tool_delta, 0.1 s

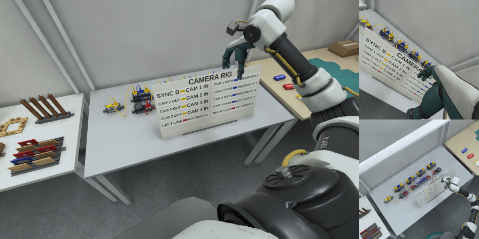R 202 340 533, 4 99 -13, -29 14 95, 80, tips 15 -1 124, 24 94 125, 6 94 125, -10 40 66, -22 39 60. Base. Head -29 50. Camera 1542, 0 76 64, 100 0 0

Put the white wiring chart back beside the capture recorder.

done
